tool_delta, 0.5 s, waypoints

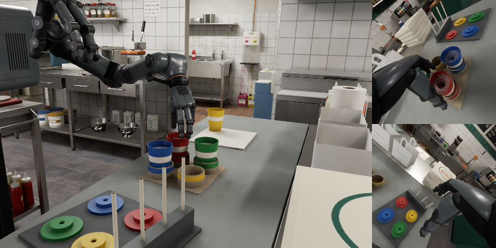R -213 25 544, 0 100 0, 94 0 -35, 96, tips 17 -13 122, 29 106 123, 6 107 125, -18 107 121. L -17 273 936, -1 100 0, -35 0 94, 91, tips 17 7 124, 28 -100 125, 6 -100 125, -13 -41 62. Camera 392, 0 26 96, 100 -1 0

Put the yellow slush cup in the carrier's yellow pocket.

R500500500 L363647478500500440501t500500500i500500500m500499500r500501505
